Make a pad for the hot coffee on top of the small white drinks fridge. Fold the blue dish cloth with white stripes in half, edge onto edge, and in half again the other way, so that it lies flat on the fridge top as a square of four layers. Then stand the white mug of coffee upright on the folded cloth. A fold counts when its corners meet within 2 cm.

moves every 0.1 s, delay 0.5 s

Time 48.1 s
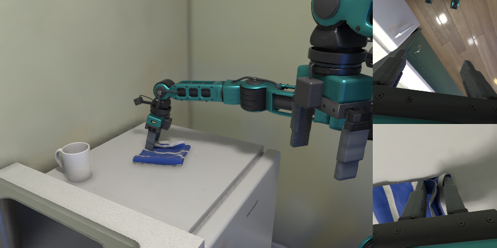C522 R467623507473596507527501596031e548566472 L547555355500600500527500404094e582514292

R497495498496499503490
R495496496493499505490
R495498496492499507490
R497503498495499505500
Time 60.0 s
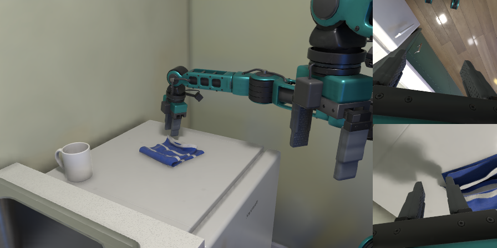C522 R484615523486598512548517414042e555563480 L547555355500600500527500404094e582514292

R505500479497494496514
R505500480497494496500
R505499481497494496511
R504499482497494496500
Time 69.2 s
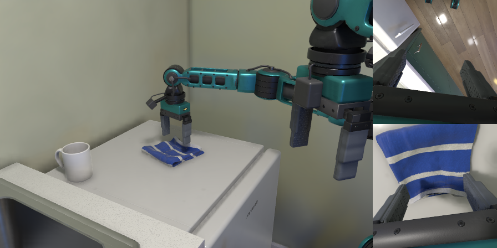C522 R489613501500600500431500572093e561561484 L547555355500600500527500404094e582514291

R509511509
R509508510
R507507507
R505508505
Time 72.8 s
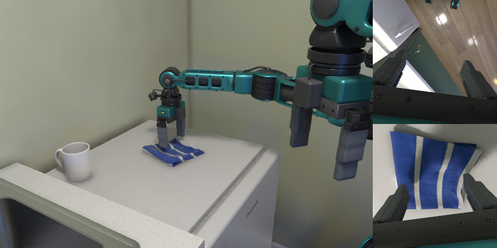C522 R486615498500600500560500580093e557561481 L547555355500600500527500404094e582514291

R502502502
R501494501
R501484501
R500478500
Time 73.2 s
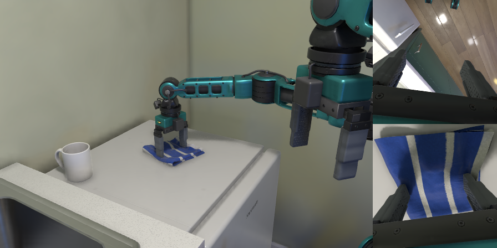C522 R486622496500600500573500568093e558563482 L547555355500600500527500404094e582514292

R500480500
R500489500
R500496500
hold
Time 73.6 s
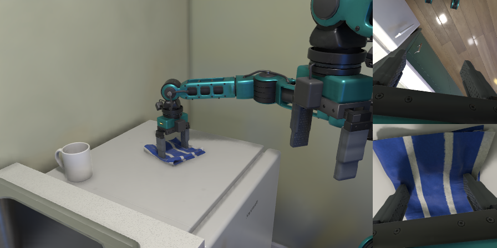C522 R487623497500600500573500569093e559564483 L547555355500600500527500404094e582514292

hold
R494499496500498503500
R488498491501496507500
R480496485503494512500
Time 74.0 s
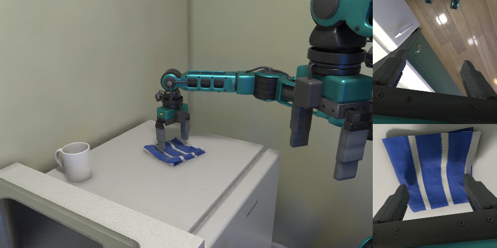C522 R487615497500600500573500569093e560562483 L547555355500600500527500404094e582514292

R474494481504492516500
R467491475506490520500
R462490471508488523500
R459489469510487525500
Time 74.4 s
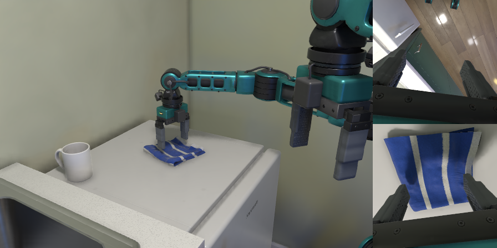C522 R486615496498600500572501570093e560561483 L547555355500600500527500404094e582514292

R458488469511488525500
R459487469512489525500
R459487468513489525500e492500493
R460487468514490524500
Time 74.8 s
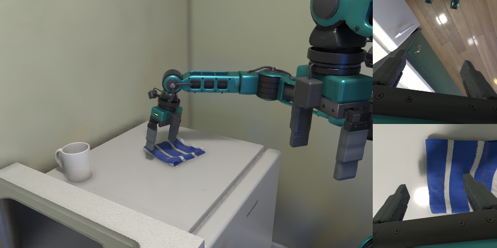C522 R475612488475597506561511578093e562562485 L547555355500600500527500404094e582514292

R463486470514492523500
R468488473513493520500
R474490478511495517500
R481493485508497512500
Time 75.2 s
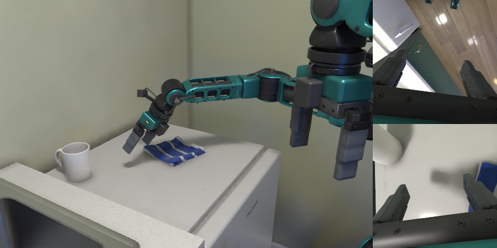C522 R456607475440579514541515590093e561563484 L547555355500600500527500404094e582514292

R488495491505498508500
R494497495503499504500
hold
hold
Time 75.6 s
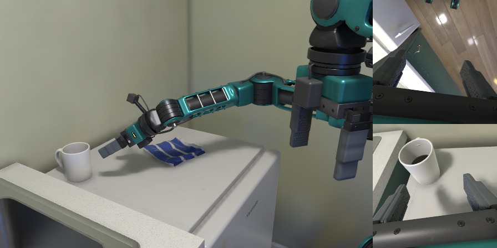C522 R440601462416551518524506597093e555564479 L547555355500600500527500404094e582514292

hold
hold
hold
R500500501
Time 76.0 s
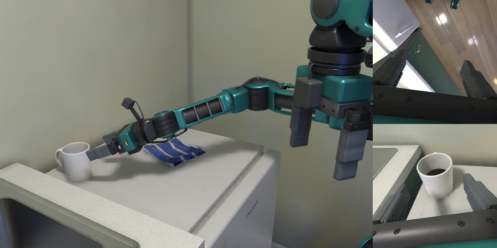C522 R434599457410538519520500598093e551566475 L547555355500600500527500404094e582514291

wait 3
R493505502
R485510504500500499500
R479514504
R477515504499500499500
R478514504e483503477
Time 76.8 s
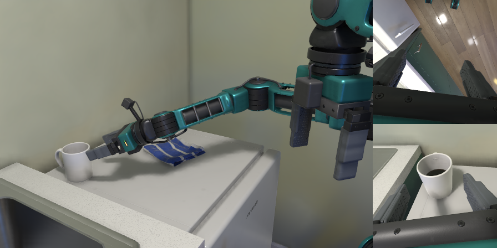C522 R434599458410538519521500598093e551566475 L547555355500600500527500404094e582514291

R479511504
R479508504
R481509503
R482509503
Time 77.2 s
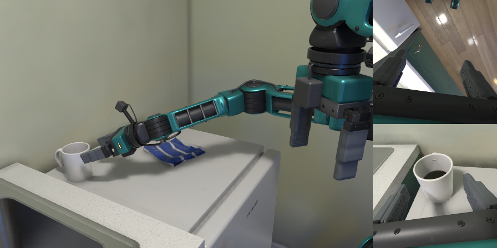C522 R428602459410539519521500598093e547568471 L547555355500600500527500404094e582514291

R485507503
R491502502
hold
hold
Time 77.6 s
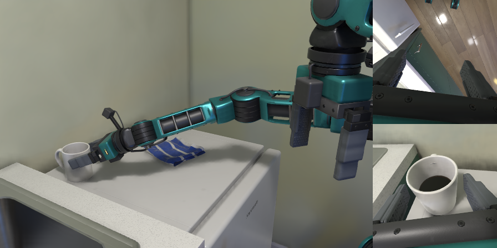C522 R419608461410540519521500598093e539570460 L547555355500600500527500404094e582514291

R500500500500500500466
hold
hold
hold
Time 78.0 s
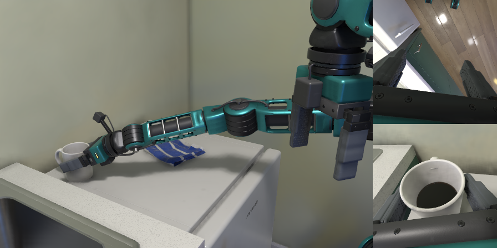C522 R412610462410540519520500598093e534574447 L547555355500600500527500404094e582514292

hold
hold
R500499501
R500493501
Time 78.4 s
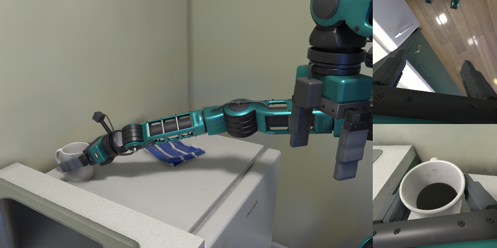C522 R412610462410540519520500598084e534574447 L547555355500600500527500404094e582514292

R500485500
R500477500
R501474499
R500476500
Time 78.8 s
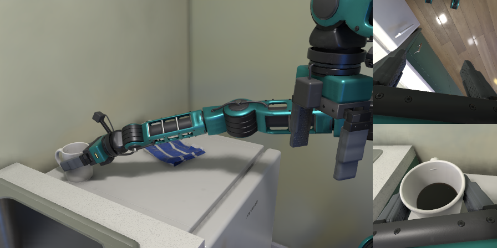C522 R412610462410540519520500598082e534574447 L547555355500600500527500404094e582514291

R500481500
R500489500
hold
R500498500
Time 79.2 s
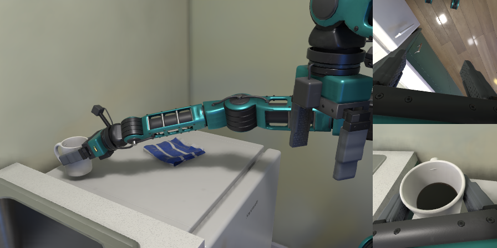C522 R412604462410540519521500598082e534571449 L547555355500600500527500404094e582514291

hold
hold
hold
hold
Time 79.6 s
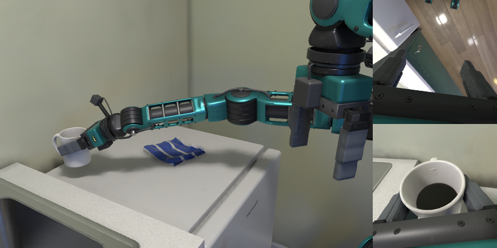C522 R412598463410540519520500598082e535567452 L547555355500600500527500404094e582514292

R500498499
hold
hold
R501498500
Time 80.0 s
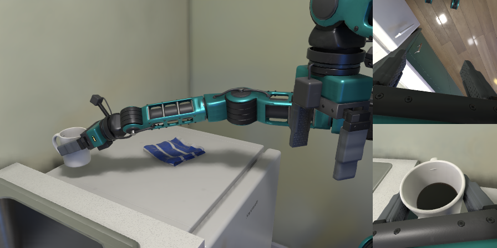C522 R412598463410540519520500598082e535567451 L547555355500600500527500404094e582514292

hold
R505497503501501500500
R514498508
R525498514500502500500
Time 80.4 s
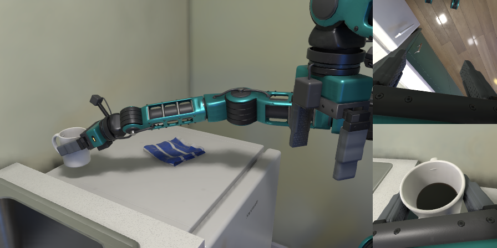C522 R412598462410540519520500598082e535567451 L547555355500600500527500404094e582514292

R535498519499503500500
R540497521500503500500e532494545
R541497523500503500500e534496541
R541498522500503500500e534497535
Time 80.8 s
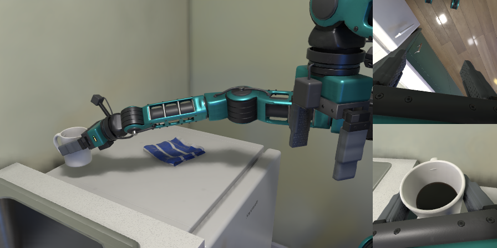C522 R414598463411540520521500598082e536566453 L547555355500600500527500404094e582514292

R541498522500503501500
R541498522500503500500
R541498523500503500500
R541497523500503500500
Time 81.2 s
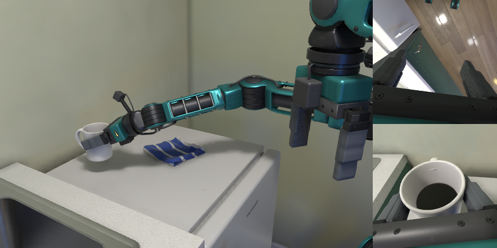C522 R429598471412541523525500597082e547564471 L547555355500600500527500404094e582514291

R541498523500504500500
R540498522500504501500
R540498522500503501500
R541498523500503500500
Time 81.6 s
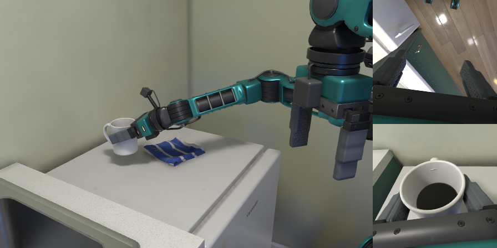C522 R447598481413541528530500595082e563564485 L547555355500600500527500404094e582514292

R541498523501503500500e542506508
R535503519501503500500
R524514513500502500500
R513521507
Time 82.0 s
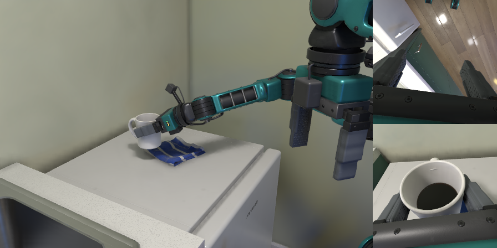C522 R465597490414540532535500594082e580565494 L547555355500600500527500404094e582514292

R505521503e502507499
R502515502501501500500e502517499
R501510501e504526498
R501508499500500500500e503525497
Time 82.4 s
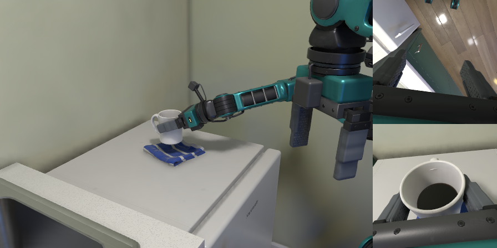C522 R482599499416540536539500592082e597567497 L547555355500600500527500404094e582514292

Re501513498
R500498498
R500498499
hold
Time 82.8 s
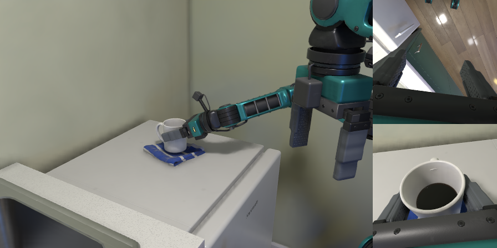C522 R484607500416540537540499591082e600571497 L547556355500600500527500404094e582514291

R500499500500500500512
hold
hold
hold
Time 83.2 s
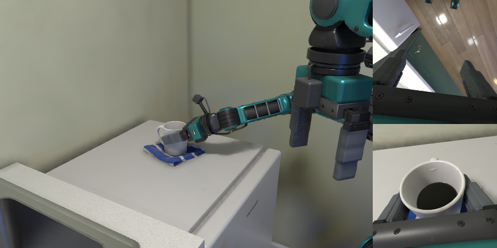C522 R484609500416540537540500592082e601577497 L547555355500600500527500404094e582514292

hold
hold
R504499498
R510496496
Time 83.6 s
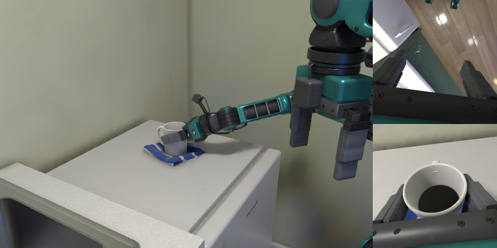C522 R484608500416540537540500592092e601577497 L547555355500600500527500404094e582514292

R517492494
R522490491
R524488490
R524485490
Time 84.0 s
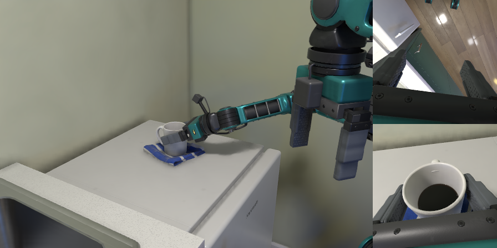C522 R484608500416540537540500592094e601577497 L547555355500600500527500404094e582514292

R524481490
R523476491
R518475492
R512481494
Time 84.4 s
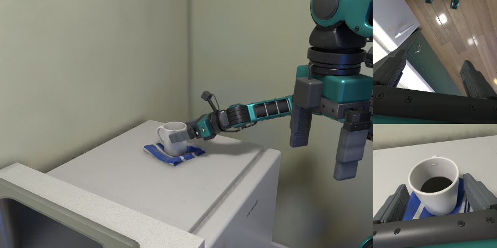C522 R492605496416540537540500592094e608579496 L547555355500600500527500404094e582514292

R507488497
hold
hold
hold
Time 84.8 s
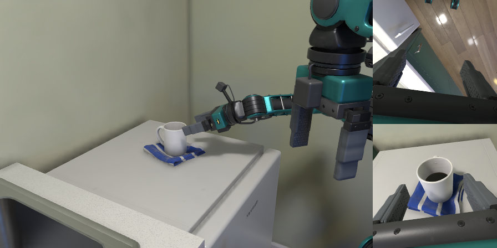C522 R503594491416540537540500592094e618580495 L547555355500600500527500404094e582514292

hold
R506497508e509505497
R512494517
R518491524
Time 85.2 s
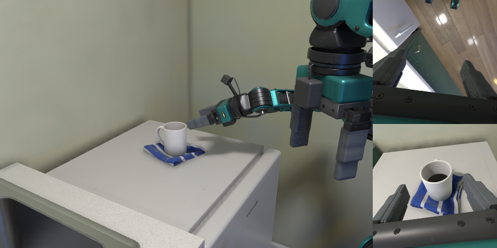C522 R505591491416540537540500592094e620580495 L547555355500600500527500404094e582514292

R520491526
R518492523
R513494518
R507496510
hold
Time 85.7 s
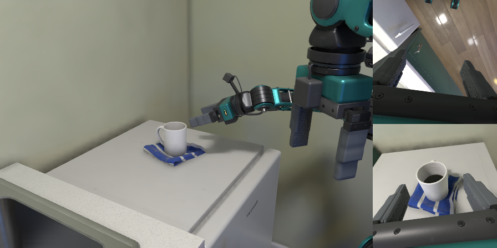C522 R507590494416540537540500592094e623581494 L547555355500600500527500404094e582514292

R500500500
hold
hold
hold
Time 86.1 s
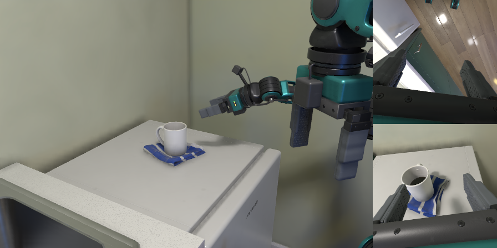C522 R515586504416540537540500592094e633580491 L547555355500600500527500404094e582514291

hold
R500501500
hold
hold
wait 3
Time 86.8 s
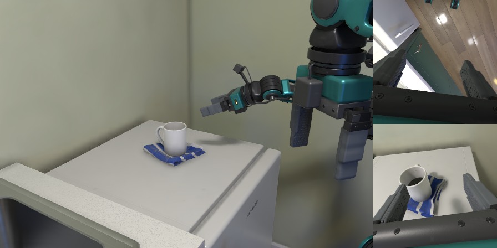C522 R516586504416540537540500592094e634580490 L547555355500600500527500404094e582514291

hold
hold
hold
hold
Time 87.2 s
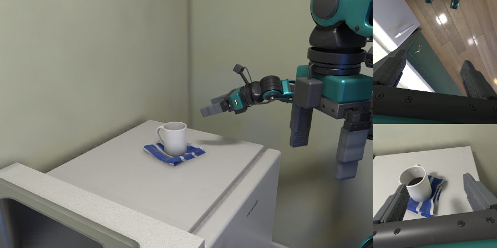C522 R516586504416540537540500592094e634580490 L547555355500600500527500404094e582514291

hold
hold
hold
hold
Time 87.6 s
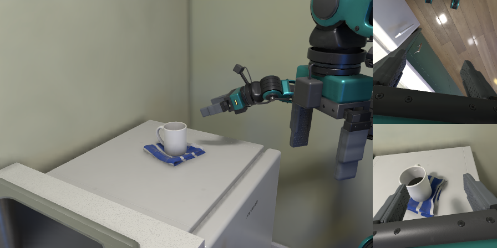C522 R516586505416540537540500592094e634580490 L547555355500600500527500404094e582514291

done
